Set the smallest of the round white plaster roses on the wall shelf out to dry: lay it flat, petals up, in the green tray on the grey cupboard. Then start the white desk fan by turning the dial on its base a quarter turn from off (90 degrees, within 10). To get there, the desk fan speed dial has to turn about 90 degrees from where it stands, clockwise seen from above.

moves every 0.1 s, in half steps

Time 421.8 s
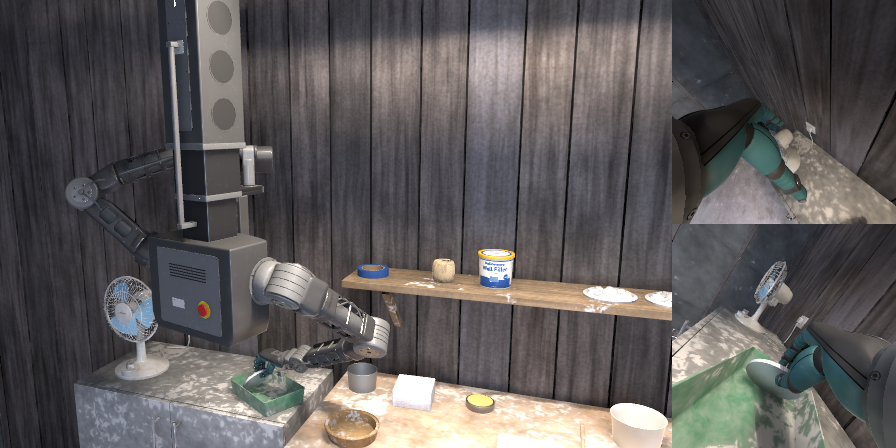C510 R431718708456583535435444552009t515538624i519563625m504562622r487560621e527651625 L377562721518596523573503432096t515512623i521394624m504394625r487393622e306549667

R517518489496500496500t500479500i500516500m500517502r500514500
R519524488494500494500t501468499i501520500m500519503r500519501
R517526489494500494500t501467498i501514500m500516502
R516530490494500494500t501476497i501506500m500506501r500510500
R513530493496500496500t501487497i501501500
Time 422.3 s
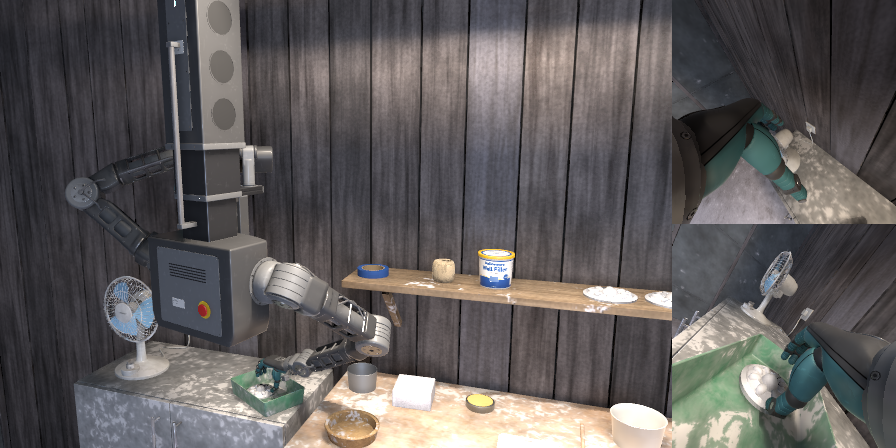C510 R435724705460586531433449554066t516500622i520582625m503582625r487581622e528650625 L377562721518596523573503432096t515512623i521394624m504394625r487393622e306549667

R511532495497500494500t500502500m501500500r500502500
R510530496t499512502
R506524497499500499500t499513502
R506518497t500508502
R506510494
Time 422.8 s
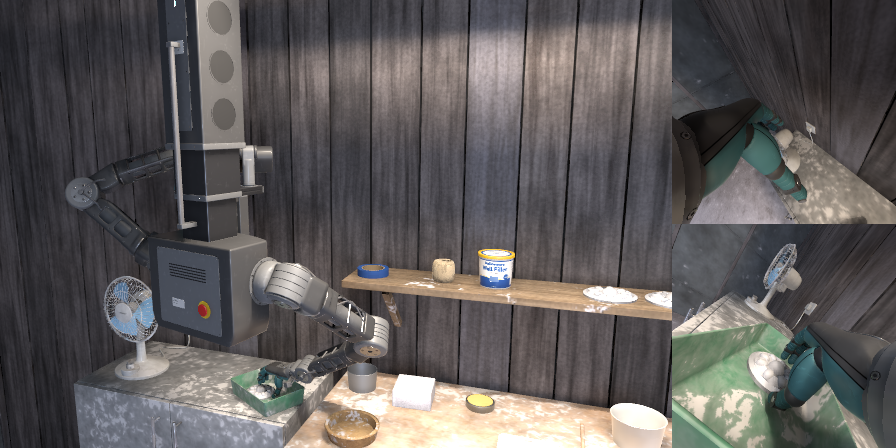C510 R437730704462587530432451555056t515511624i521582625m504582625r487582622e527651626 L377562722518596523573503432096t515512623i521394624m504394625r487393622e306549667

R510508493
R513504490
R513500490t499497500
R510484490t499495500
R506466494
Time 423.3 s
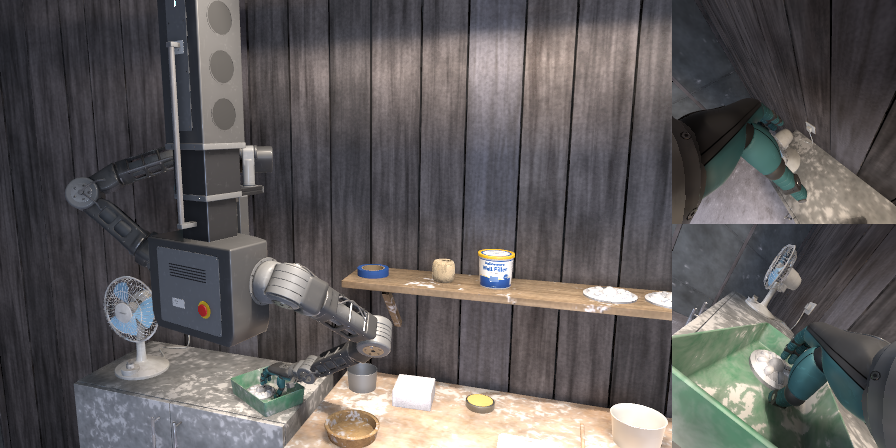C510 R440729702462587530432451555055t515511624i521582625m504582625r487582622e529650624 L377562721518596523573502432096t515512623i521394624m504394625r487393622e306550667

R501444499503500503500t500498500
R499430501506500506500t500501500
R494418503508500512500t500501500
R494412506510500513500
R496416504510500513500
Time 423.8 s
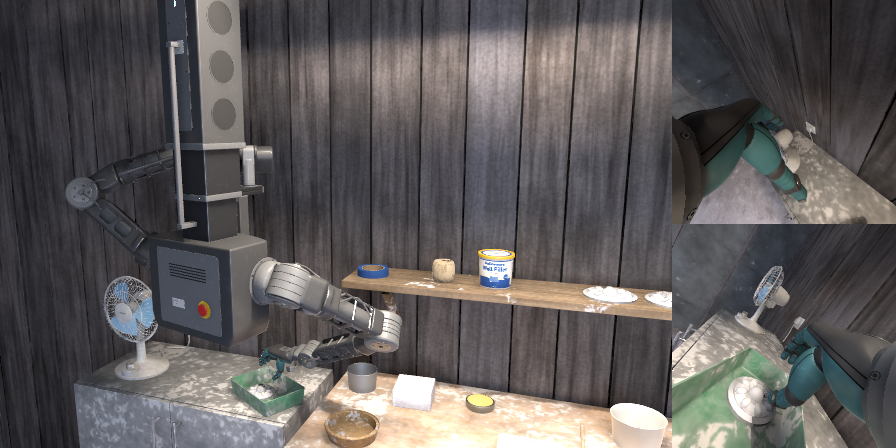C510 R439710703456583535436444552056t515511624i521582625m504582625r487582622e535645620 L377562721518596523573502432096t515512623i521394624m504394625r487393622e306550667

R496430504507500510500
R496450501505500509500
R497464503
R499482501503500503500
hold
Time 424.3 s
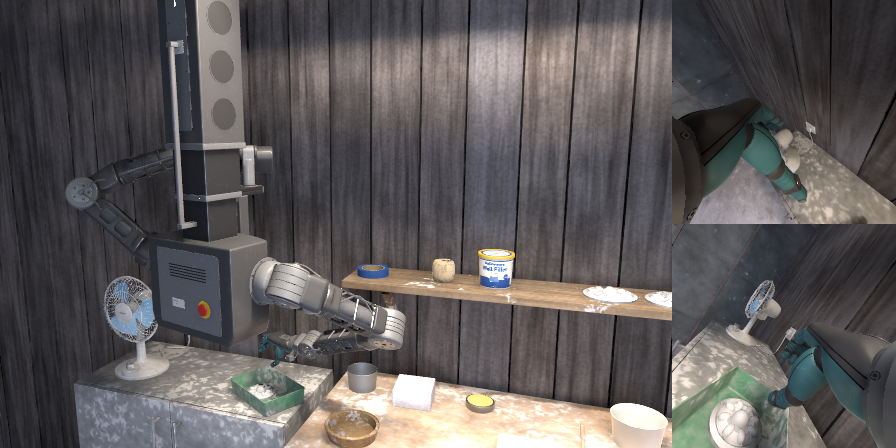C510 R438700704452579538439439550056t515511624i521582625m504582625r487582622e537642618 L377562721518596523573502432096t515512623i521394624m504394625r487393622e306549667

R500500500
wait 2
Lm500501500
Li498500500m500515500r500508501
Li496500500m500547485r500538496
Li495500500m501556465r502563471
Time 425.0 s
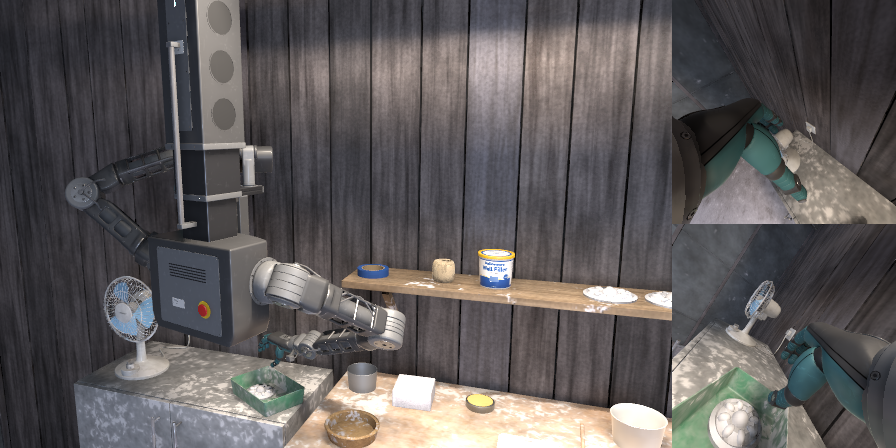C510 R438699704452579538439438550056t515511624i521582625m504582625r487582622e537642618 L377562721518596523573503432093t515512623i519394624m504412624r487405623e306549667

Lm502543453r502555450
Li498500500m502519463r503530453
Lr501506471
Lr500500490
Lr500499495
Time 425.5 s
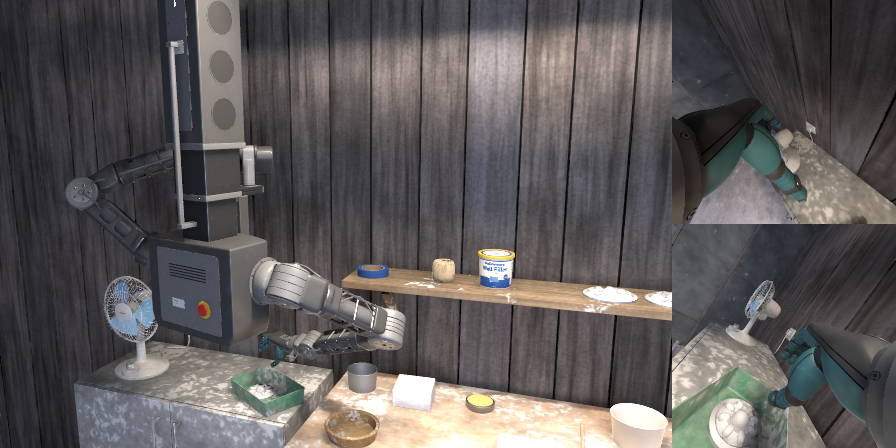C510 R438699704452579538439438550056t515511624i521582625m504582625r487582622e537642618 L377562721518596523573503432071t515512623i516395624m506456575r490461569e306549667

L503510506499496496500t500489501i499511501m500500499
L510528516496490490500
L518552527491484481500t500487501i500513501
L525574537488476473500t500488500i500513500
L527590546484468466500t500487500i500513500
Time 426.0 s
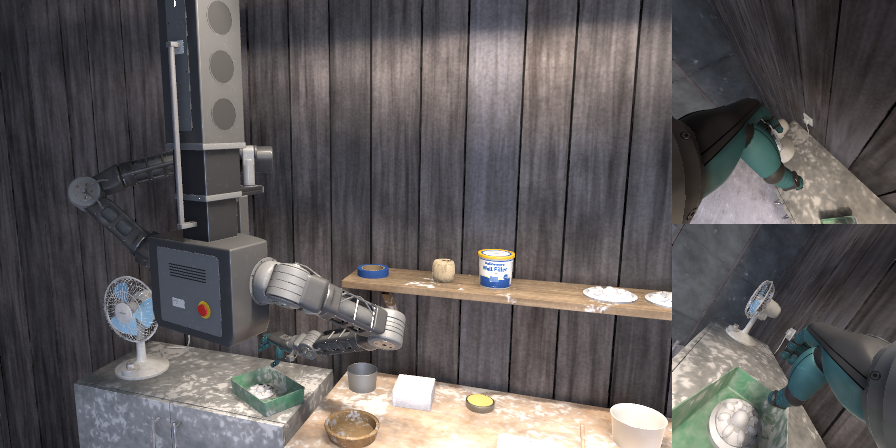C510 R438699704452579538439438550056t515511624i521582625m504582625r487582622e537642618 L380571726527594520580490440049t515498624i515410625m506456574r490460566e307550671

L530600549481464463500t500487500i500512500
L530606549481462463500t500495500i500504500e500510541
L529608545481460463500t501483498i502516498m500500498r500500498e499512540
L524608540481458463500t500497500i500502500m500500501r501500500
L523606539481456463500t500501500i500501500m500500501r500500501
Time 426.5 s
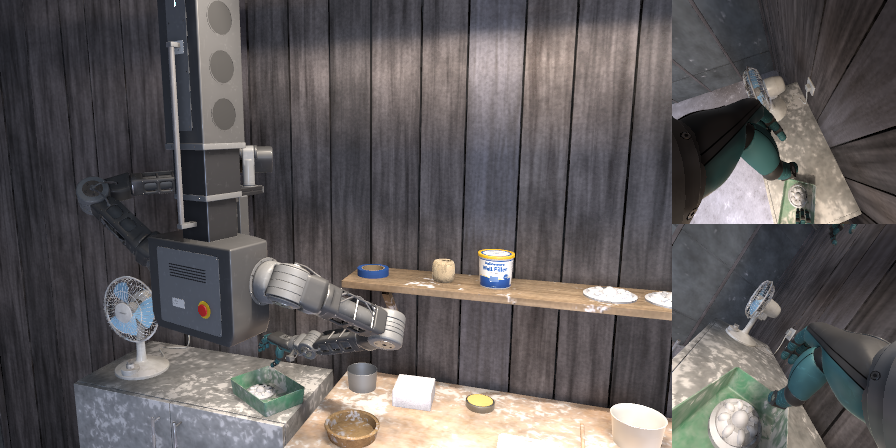C510 R438699704452579538439438550056t515511624i521582625m504582625r487582622e537642618 L388597738550585518586456474022t516479624i516429624m506456573r490460565e307553681

L522606534481454466500t499504501i499494501m500500501r500500501
L519604529480454467500
L515604524480454467500e496524531
L512602522478452468500
L509600519478452471500
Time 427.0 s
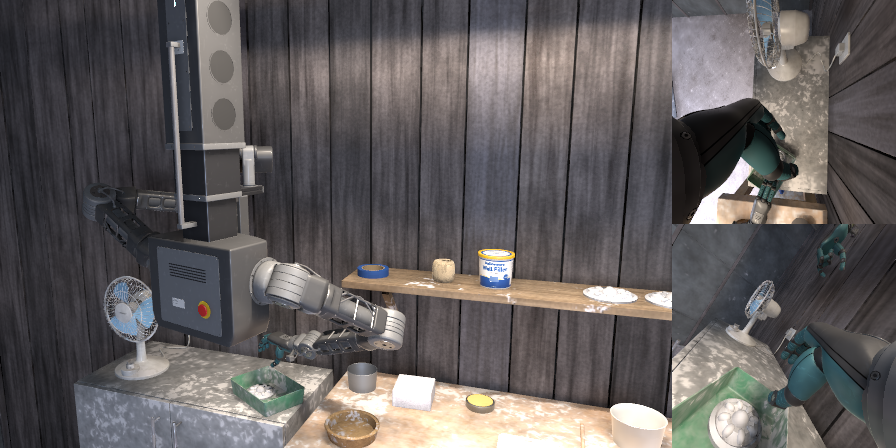C510 R438700704452579538439438550056t515511624i521582625m504582625r487582622e537642618 L394622745564572527571431517029t515484625i515423625m506456574r490460566e306559691

L508598514479452473500
L504596510481450474500
L500594506479450475500
L497592503478450477500
L494590500478450477500
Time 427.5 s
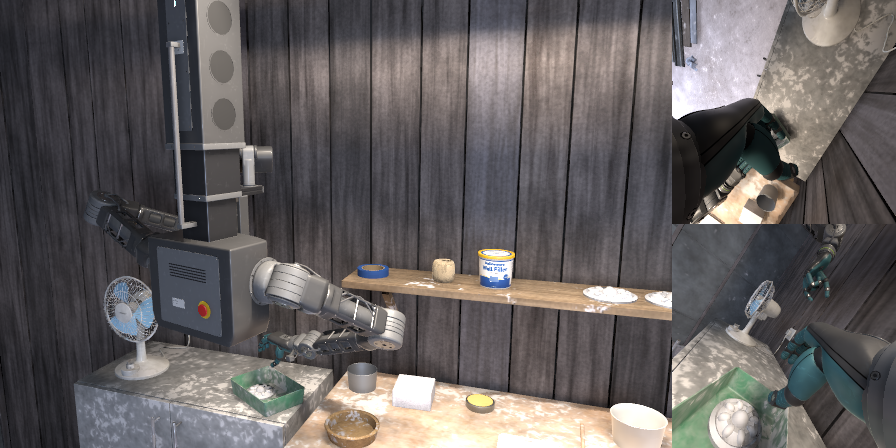C510 R438699704452579538439438550056t515511624i521582625m504582625r487582622e537642618 L395646748564564542539426555029t515484625i515423625m506456574r490460566e305565697

L492588494479448478500
L489586491478448480500
L483584488479446481500
L479580487481446483500
L475578482479446484500
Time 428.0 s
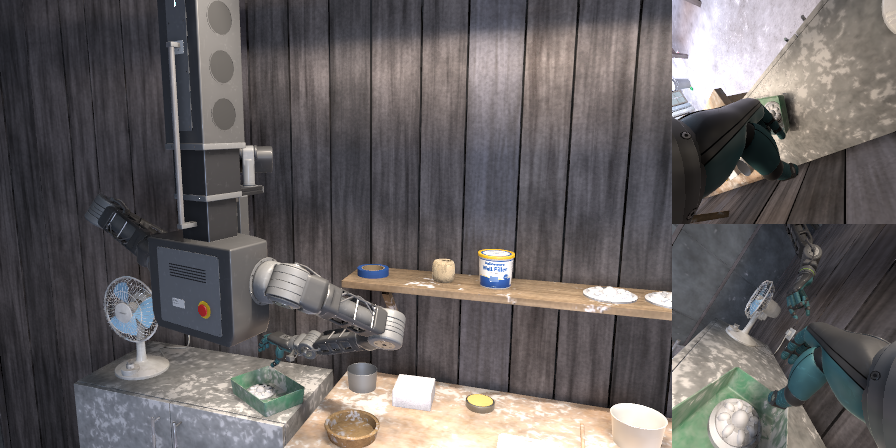C510 R438699704452579538439438550056t515511624i521582625m504582625r487582622e537642618 L391667747552563558495435576029t515484625i515423625m506456574r490460566e305568701

L474576481481446485500
L469574479481446485500
L464570476482446487500
L460564475483446488500
L458558474485448490500e561466552
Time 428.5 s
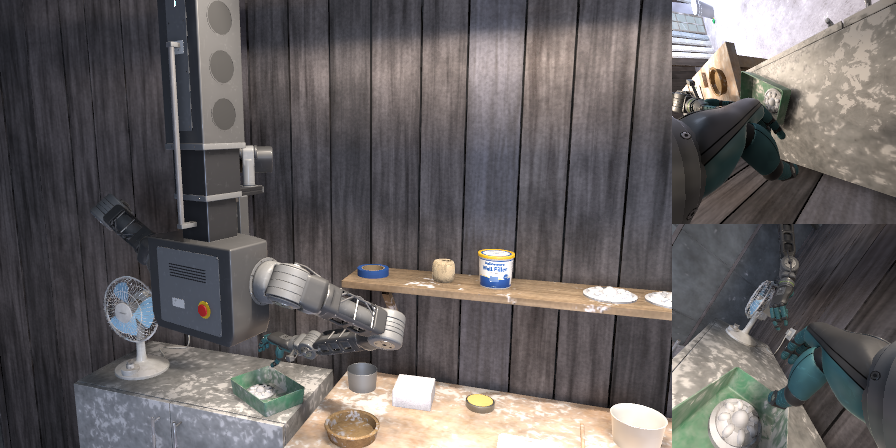C510 R438700704452579538439438550056t515511624i521582625m504582625r487582622e537642618 L382686742530569566452451572029t515484625i515423625m506456574r490460566e309568707

L457554475486448491500e564476555
L450554473486446491500e541502543
L443554472489444491500
L436550470492442491500
L430548470493442493500
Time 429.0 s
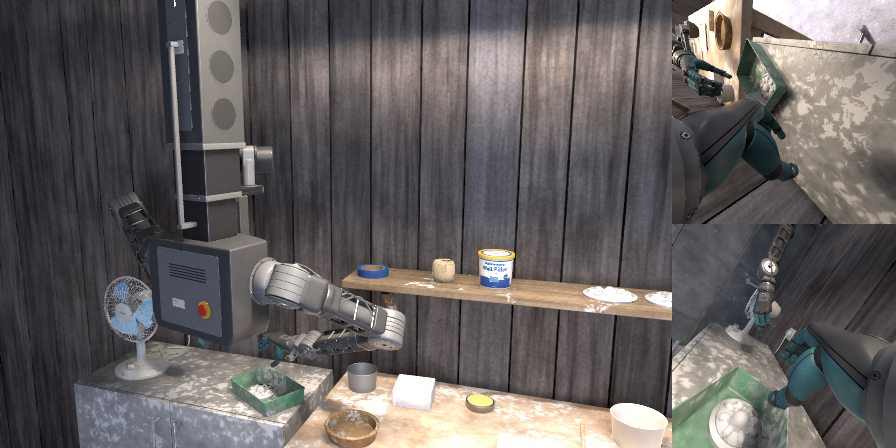C510 R438699704452579538439438550056t515511624i521582625m504582625r487582622e537642618 L368700735503575566419463546029t515484625i515423625m506456574r490460566e317569716

L424544470496440493500
L419540473499440493500
L413534475502440493500
L409530477503442492500
L404526478506442492500e485534495
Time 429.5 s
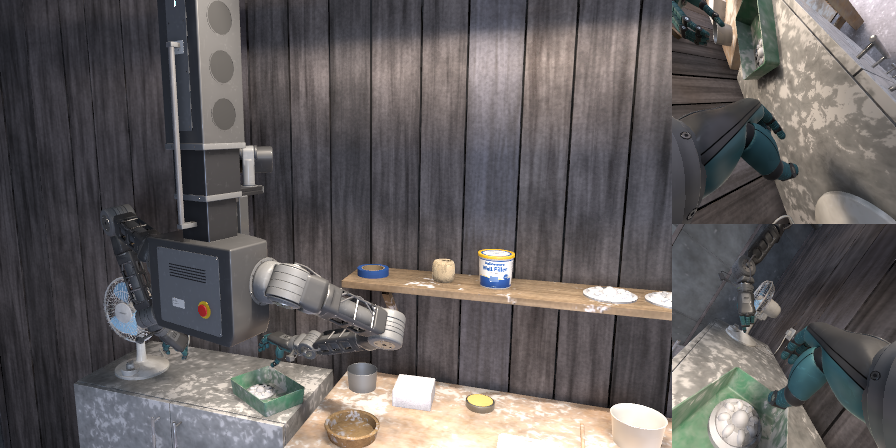C510 R438699704452579538439438550056t515511624i521582625m504582625r487582622e537642618 L346709729475576559405469499029t515484625i515423625m506456574r490460566e310578714

L399522483512442492500
L391516487516442490500
L388510493520444489500
L385506499523448489500
L388502504526452489500
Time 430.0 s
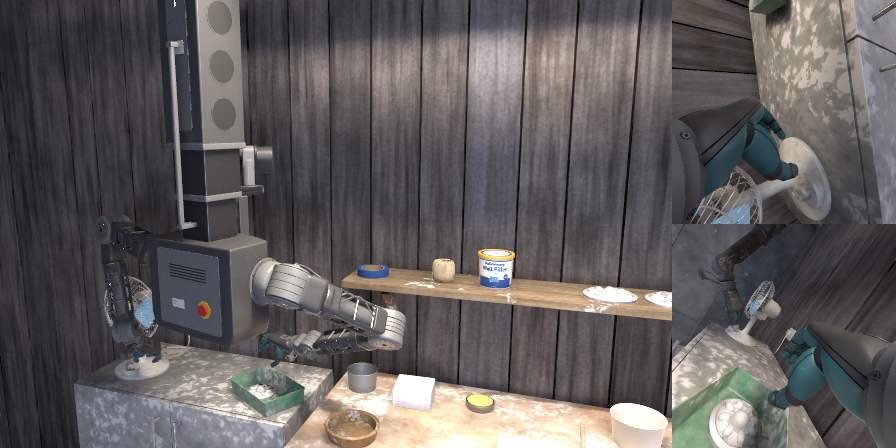C510 R438699704452579538439438550056t515511624i521582625m504582625r487582622e537642618 L318713726454572552415482450029t515484625i515423625m506456574r490460566e306586712

L397498507527458488500
L413496511524466488500
L436496511519476491500
L459496509513484496500
L479498504
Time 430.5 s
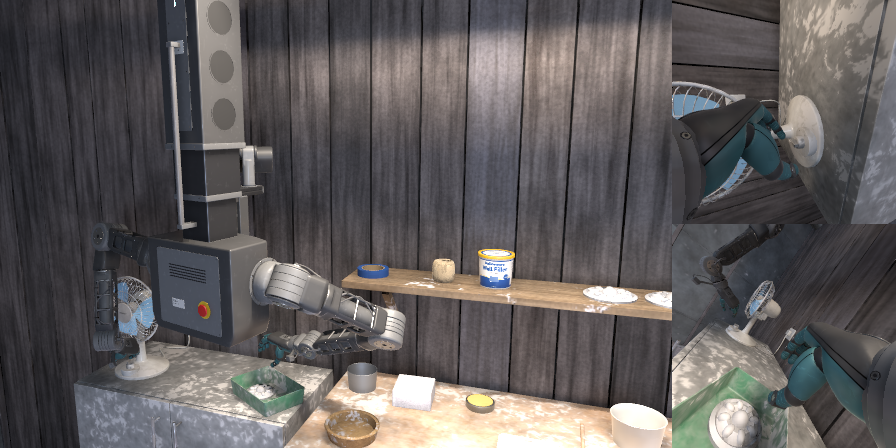C510 R438699704452579538439438550056t515511624i521582625m504582625r487582622e537642618 L298712728446567551431500428029t515484625i515423625m506456574r490460566e304592710

hold
L500500500500500500500
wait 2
L504508510501500501500
L509520524503500503500
L515534541504498504500
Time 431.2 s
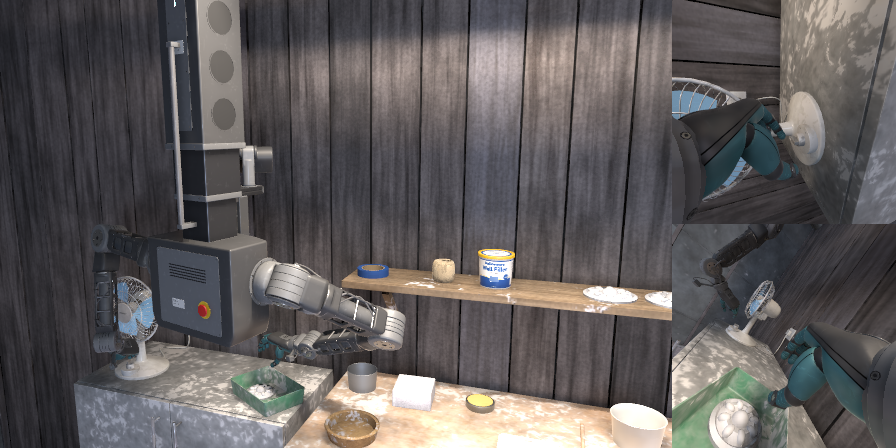C510 R438699704452579538439438550056t515511624i521582625m504582625r487582622e537642618 L298714730445566551432500427029t515484625i515423625m506456574r490460566e303594710

L518542554504498504500
L514546558506498506500
L508544558
L496536548503500503500
L486526538
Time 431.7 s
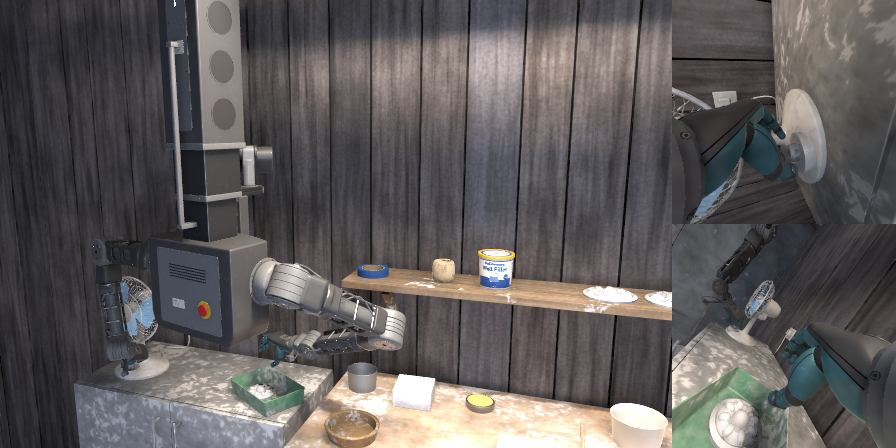C510 R438699704452579538439438550056t515511624i521582625m504582625r487582622e537642618 L301724744442562553432500426029t515484625i515423625m506456574r490460566e302604709

L480516528501500501500
L481512521
L487508512
hold
L499500501
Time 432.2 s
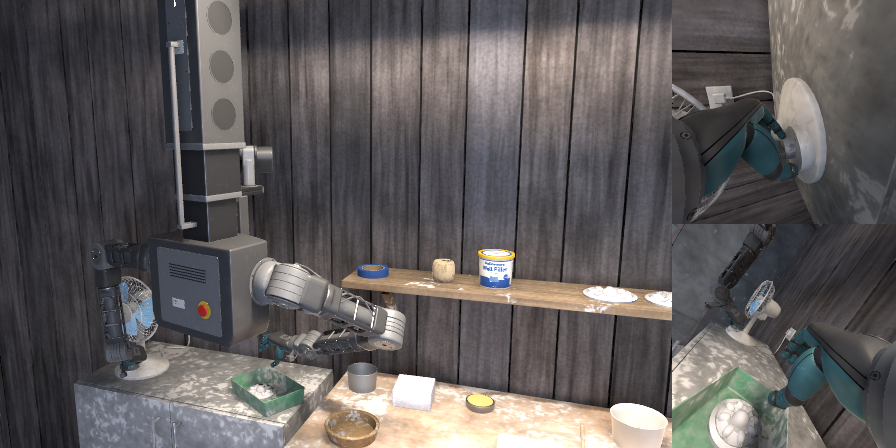C510 R438699704452579538439438550056t515511624i521582625m504582625r487582622e537642618 L297727748442562553433501426029t515484625i515423625m506456574r490460566e302606709

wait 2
Lt500490500i500508500
Lt500486500i500512500
Lt500486500i500512500
Lt500488500i500513500
Lt500498499i500502499
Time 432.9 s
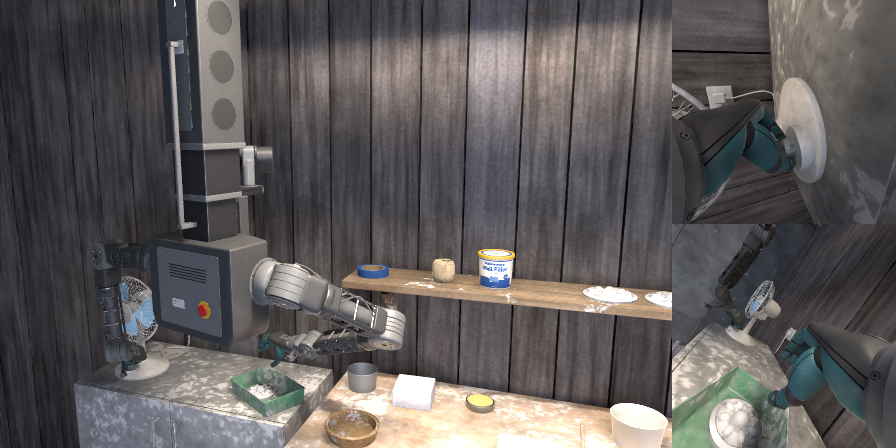C510 R438699704452579538439438550056t515511624i521582625m504582625r487582622e537642618 L297727748442562553433500426013t514473626i515433627m506457574r490460566e302606709

Lt501493497i501507497m500500498r500500498
Lt502487495i502512495m500500497r500500497
Lt502485495i502514496
Lm500500497r500500497
Lm500500497r500500497
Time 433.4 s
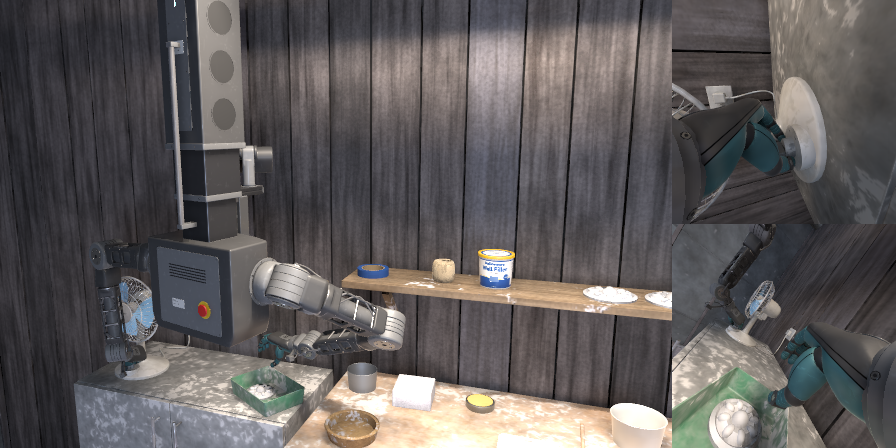C510 R438699704452579538439438550056t515511624i521582625m504582625r487582622e537642618 L297727748442561553433500426012t515472624i515434625m506456571r490460562e302606709

Lm500500497
Lm500500497r500500497
hold
Lm500500497r500499497
L501500499499506501500
L500500497499516501500m500500497r500499498
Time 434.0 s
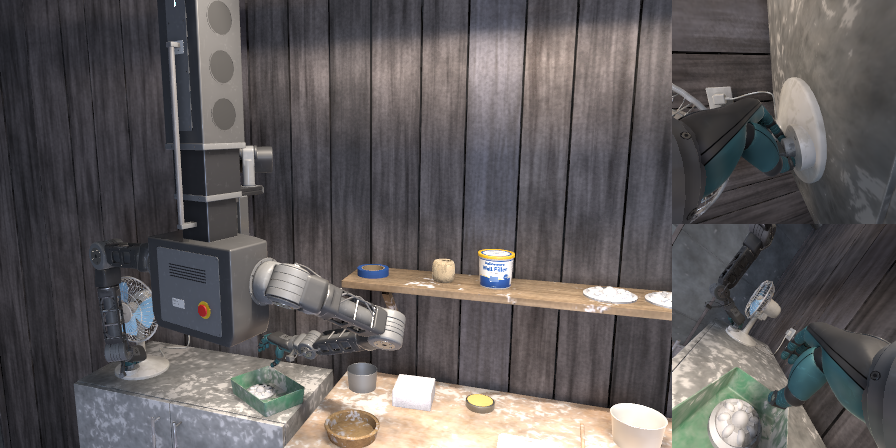C510 R438699704452579538439438550056t515511624i521582625m504582625r487582622e537642618 L297727748443561555431500428012t515472624i515434625m506456566r490459558e302606709

L499500496500526500500
L497500494499536499500
L497500494499542499500t500486496m500499498r500499499
L496500493500546500500
L496500493500548500500
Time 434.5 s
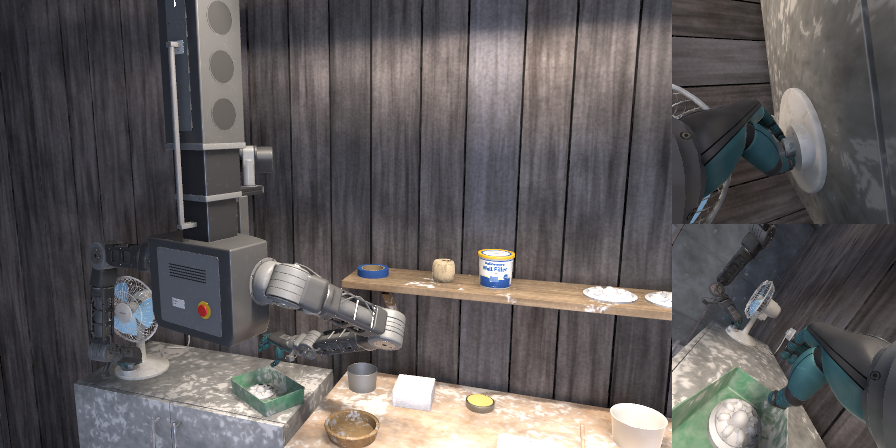C510 R438699704452579538439438550056t515511624i521582625m504582625r487582622e537642618 L296727749464561571411500455012t515472624i515433625m506455563r490458556e301607708

L493500493499550499500
L493500493497550500500
L493500493499548501500
L492500494500548500500
L490500493499550499500
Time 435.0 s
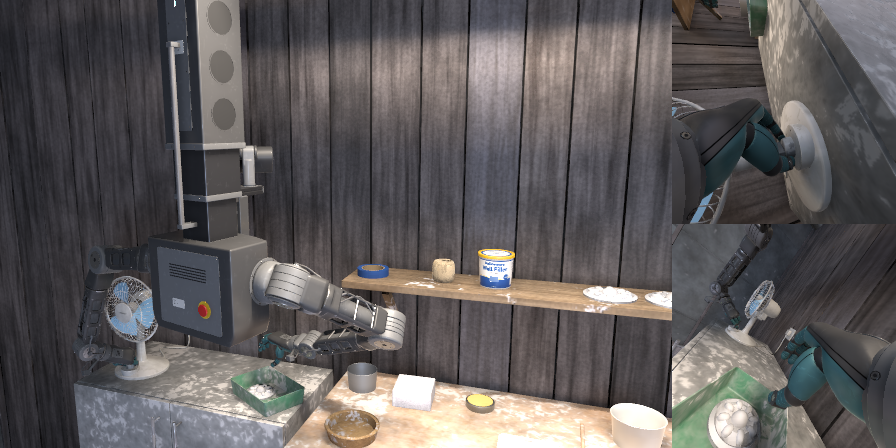C510 R438699704452579538439438550056t515511624i521582625m504582625r487582622e537642618 L296727749493561579400500491012t515472624i515433625m506455562r490458556e301611707

L490500493497550500500
L489500494499548501500
L489500494499548501500
L489500494499550501500t501488497i503515496r500499500
L487500495499550501500
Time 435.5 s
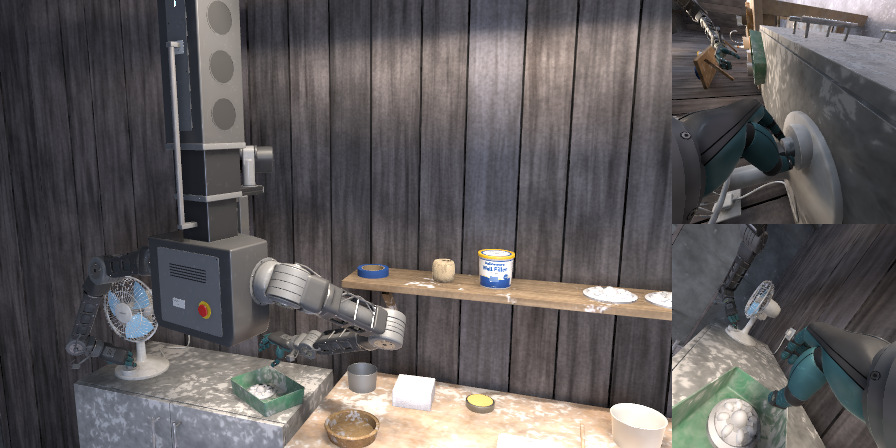C510 R438699704452579539439438550056t515511624i521582625m504582625r487582622e537642618 L296727749530561573407501538012t514471624i515432626m506455562r490457556e301619705

L486500494499548501500
L486500494499544501500
R497502497 L487500495499538501500
L487500495499530501500
L489500494499522501500
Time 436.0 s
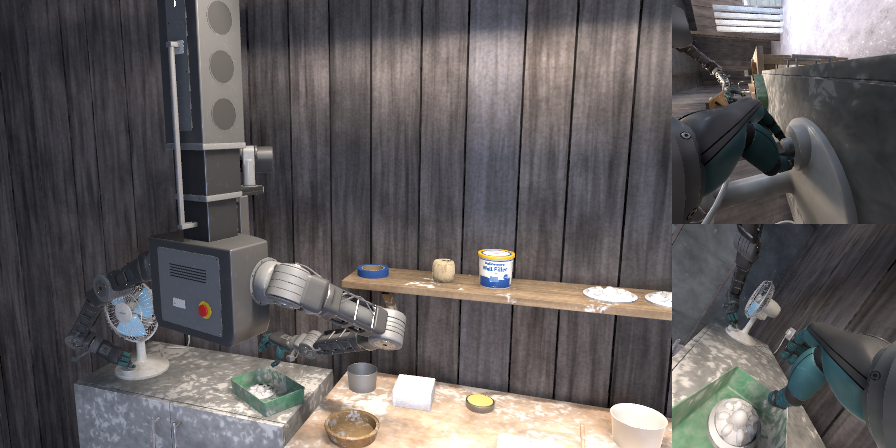C510 R439700704452579538439438550056t515511624i521582625m504582625r487582622e537642618 L296727749552561559425501566012t513471624i515432626m506455562r490457556e305633703

L489500494499514501500
hold
hold
hold
Lt504488497
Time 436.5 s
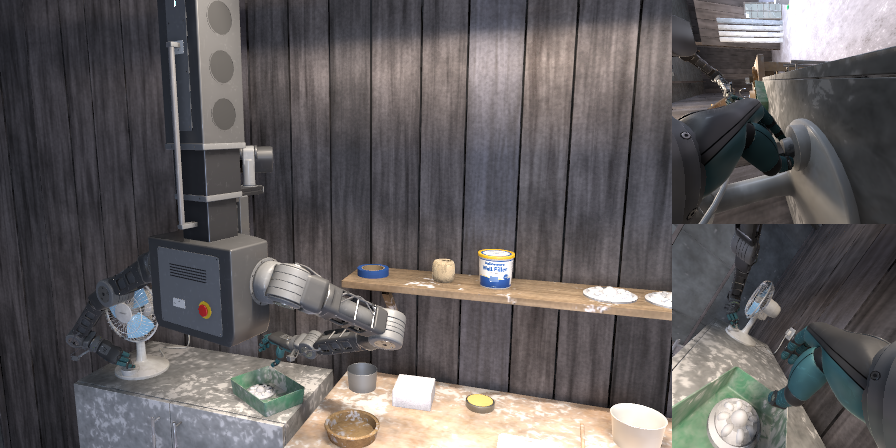C510 R439700704452579538439438550056t515511624i521582625m504582625r487582622e537642618 L296727749555562556428501569012t513471624i515432626m506455562r490457556e307637703

hold
hold
hold
hold
hold
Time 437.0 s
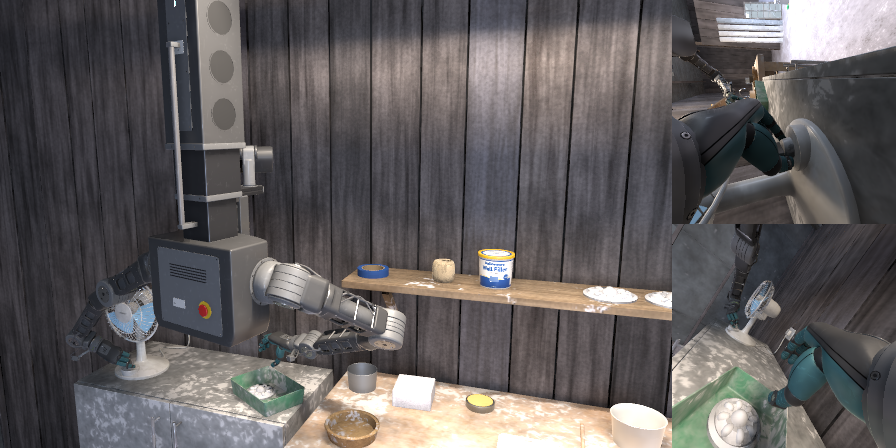C510 R439700704452579538439438550056t515511624i521582625m504582625r487582622e537642618 L296727749555562556428501569012t513471624i515432626m506455562r490457556e307637703

hold
hold
hold
hold
Lt505488497
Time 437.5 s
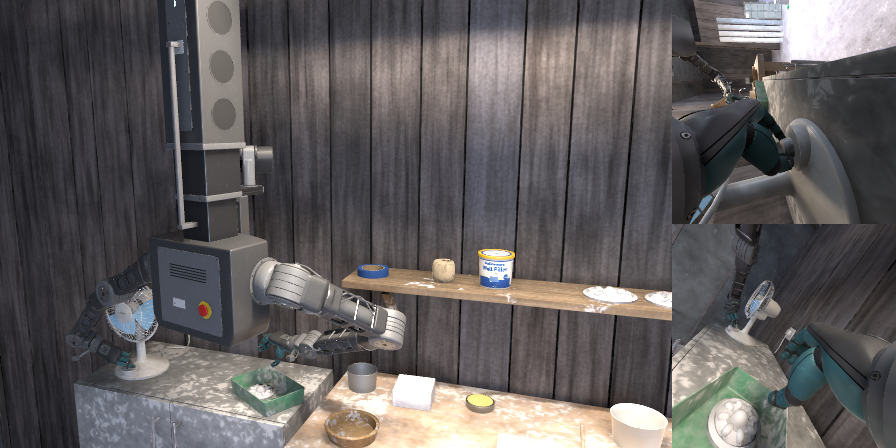C510 R439699704452579538439438550056t515511624i521582625m504582625r487582622e537642618 L296727749555562556428501569012t513471624i515432626m506455562r490457556e307637703

hold
hold
hold
hold
hold
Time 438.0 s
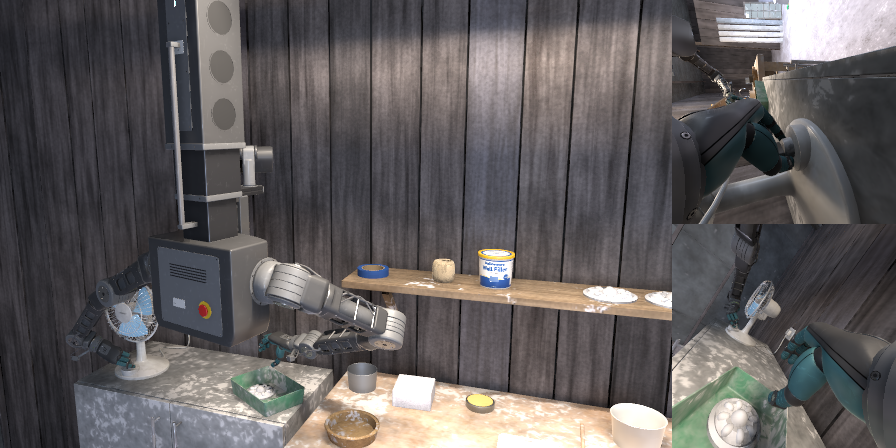C510 R439699704452579538439438550056t515511624i521582625m504582625r487582622e537642618 L296727749555562556428501569012t513471624i515432626m506455562r490457556e307637703

hold
hold
hold
hold
hold
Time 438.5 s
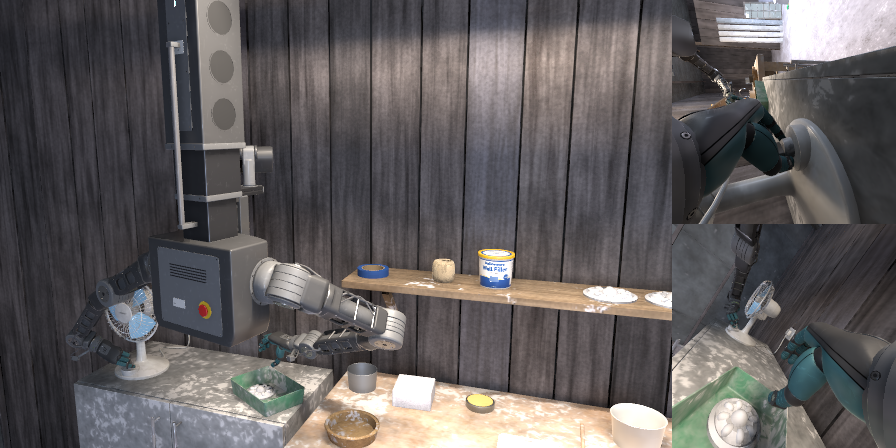C510 R439699704452579538439438550056t515511624i521582625m504582625r487582622e537642618 L296727749555562556428501569012t513471624i515432626m506455562r490457556e307637703

hold
hold
L492500494t503494499i501508498
L493500496t499500500i500501500
Lt500502500i500498500
